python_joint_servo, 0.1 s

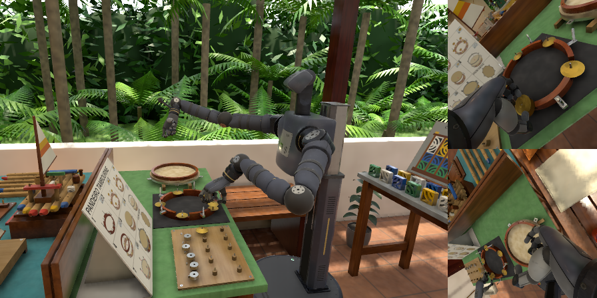R joints 85 38 -44 31 93 -102 60, 663 -340 235, -14 95 -29, 51 -18 -84, 35, tips 15 13 110, 15 81 111, 6 44 74, -10 40 66, -21 39 59. L joints 55 53 -66 128 36 -82 65, 485 173 30, 3 0 -100, -100 8 -3, 22, tips 17 -20 107, 17 -71 108, 6 -44 65, -10 -42 58, -21 -41 53. Torso joints 609. Base. Camera 652 1300 581, -17 -95 -26, -99 17 4
right.servo_j([1.490, 0.662, -0.767, 0.541, 1.625, -1.774, 1.055])
right.gripper.move(0.035)
right.move_thumb(0.015, 0.013, 0.110)
right.move_index(0.015, 0.081, 0.111)
right.move_middle(0.006, 0.044, 0.074)
right.move_ring(-0.010, 0.040, 0.066)
right.move_little(-0.021, 0.039, 0.059)
left.servo_j([0.953, 0.920, -1.150, 2.229, 0.622, -1.423, 1.129])
left.gripper.move(0.022)
left.move_thumb(0.017, -0.020, 0.107)
left.move_index(0.017, -0.071, 0.108)
left.move_middle(0.006, -0.044, 0.065)
left.move_ring(-0.010, -0.042, 0.058)
left.move_little(-0.021, -0.041, 0.053)
torso.move(0.609)
base.move(0.000, 0.000, 0.000)

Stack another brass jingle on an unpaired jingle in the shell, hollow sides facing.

right.move_thumb(0.015, 0.012, 0.110)
right.move_index(0.015, 0.082, 0.112)
right.move_middle(0.006, 0.044, 0.073)
right.move_little(-0.021, 0.040, 0.059)
left.servo_j([0.941, 0.920, -1.155, 2.228, 0.607, -1.415, 1.133])
left.gripper.move(0.007)
left.move_thumb(0.017, -0.023, 0.106)
left.move_index(0.018, -0.067, 0.106)
left.move_ring(-0.010, -0.041, 0.059)
